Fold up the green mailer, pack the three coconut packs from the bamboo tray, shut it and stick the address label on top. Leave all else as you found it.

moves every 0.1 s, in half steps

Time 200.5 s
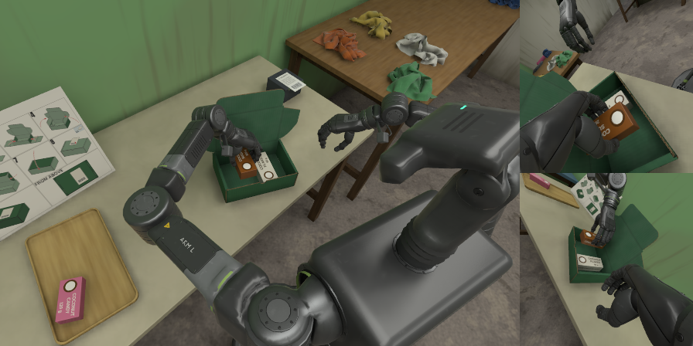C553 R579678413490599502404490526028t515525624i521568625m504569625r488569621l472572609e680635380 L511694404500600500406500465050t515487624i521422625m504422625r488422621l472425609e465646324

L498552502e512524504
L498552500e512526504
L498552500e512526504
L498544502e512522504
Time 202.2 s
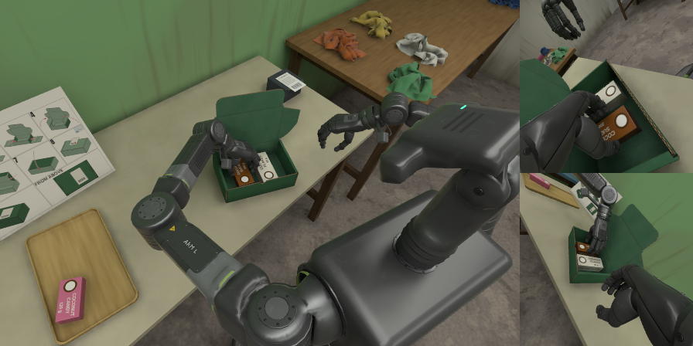C553 R579678413490599502404490526028t515525624i521568625m504569625r488569621l472572609e680635380 L510704404500600501406500465057t515490624i521418625m504418625r488419621l472422609e467651324

L501424482500502500500t500505500i500494500m500494500r500493500l500487500
L496420475t500503500l500490500
L481428463m500498500e466464473
L461446450l501500500e458470457
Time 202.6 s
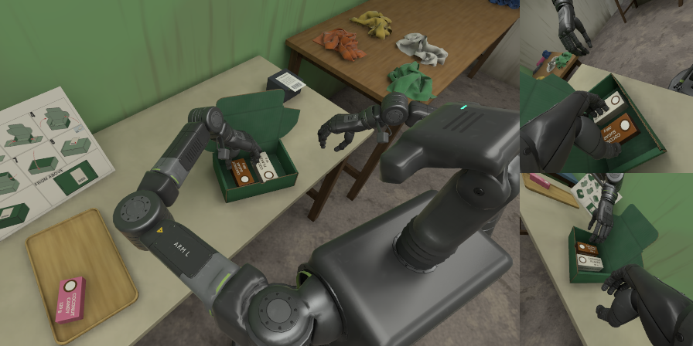C553 R579678413490599502404490526028t515525624i521568625m504569625r488569621l472572609e680635380 L508689398499600501406500466066t515494624i521413625m504413625r488413621l472410609e461644320

L443466437e454484441
L430480427500502498500e454492428
L424488424498504500500
L424490424
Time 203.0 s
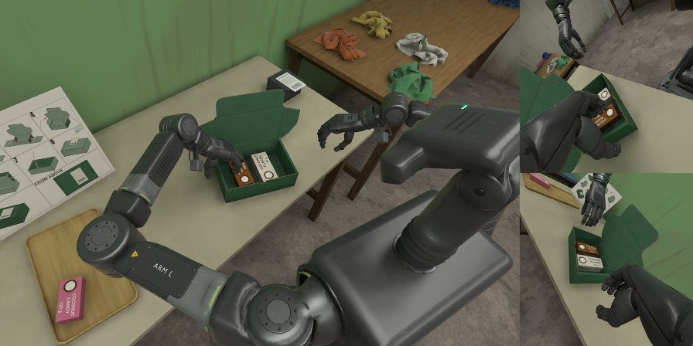C553 R579678413490599502404490526028t515525624i521568625m504569625r488569621l472572609e680635380 L493685383500600501406500467067t515494624i521413625m504413625r488413621l473410609e451641306

L424490424500502500500
L425490422
L423490422500502500500
L422492424498502500500e481484426
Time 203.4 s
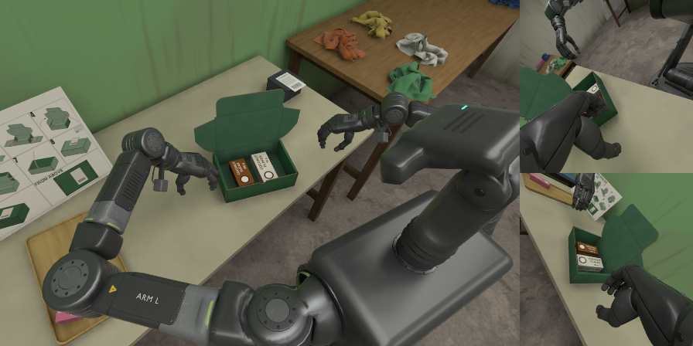C553 R579678413490599502404490526028t515525624i521568625m504569625r488569621l472572609e680635380 L476683366500600501405500468067t515494624i521413625m504413625r488413621l473410609e445641288

L424490426498502500500
L424490424498504500500
L426494424
L422500424500502500500
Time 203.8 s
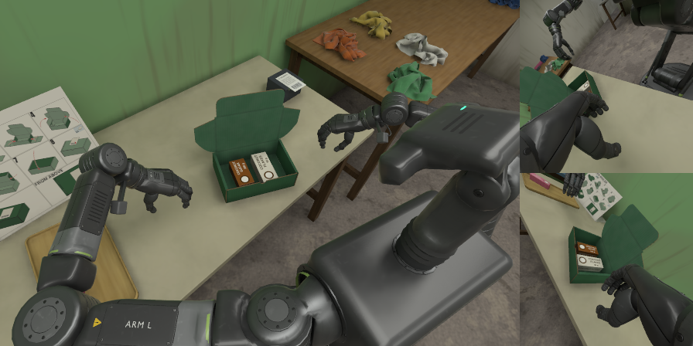C553 R579678413490599502404490526028t515525624i521568625m504569625r488569621l472572609e680635380 L460682350500600501405500470067t515494624i521413625m504413625r488413621l473410609e442638272

L422504426
L424508424500502500500
L426510426e503486452
L426512426498502502500e504486458
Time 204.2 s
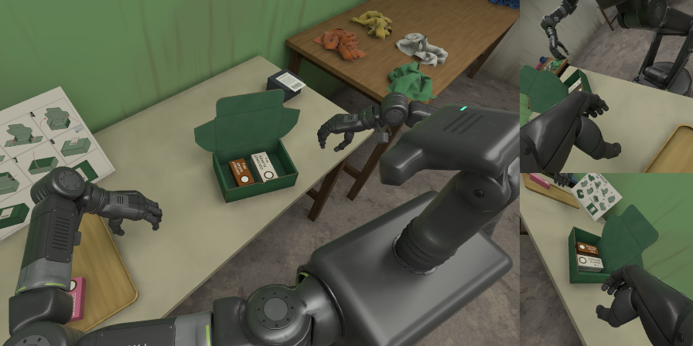C553 R579678412490599502404490526028t515525624i521568625m504569625r488569621l472572609e680635380 L443684334500600501404501471067t515494624i521413625m504413625r488413621l473410609e443636259

L426512426498502502500e506492462
L426514426e504494470
L426512428500502500500e503494478
L424512426500504500500
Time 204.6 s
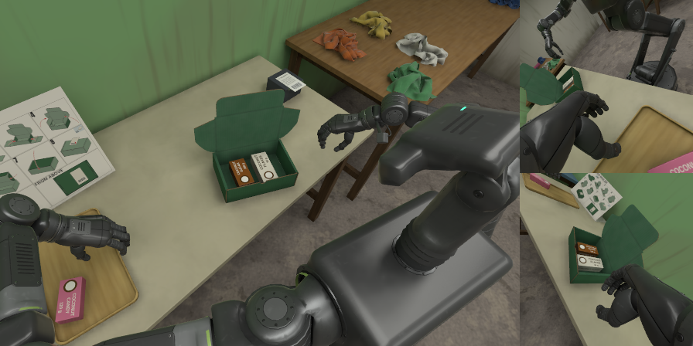C553 R579678412490599502404490526028t515525624i521568625m504569625r488569621l472572609e680635380 L427687318501600501404501473067t515494624i521413625m504413625r488413621l473410609e444634253

L426514426
L426514426
L424512426498502502500
L431510433
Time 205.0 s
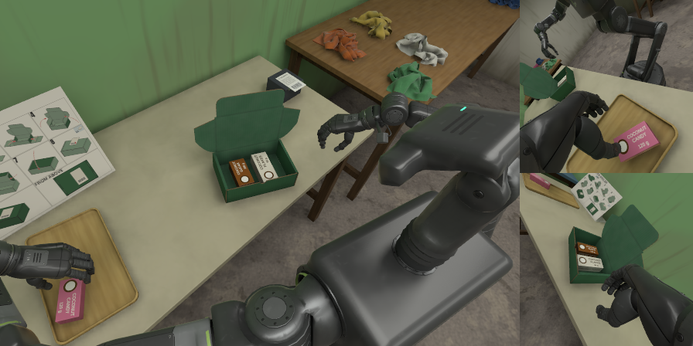C553 R579678412490599503404490526028t515525624i521568625m504569625r488569621l472572609e680635380 L410690302501600501403501474067t515494624i521413625m504413625r488413621l473410609e444635252

L460506460500502502500
hold
L502498500
hold
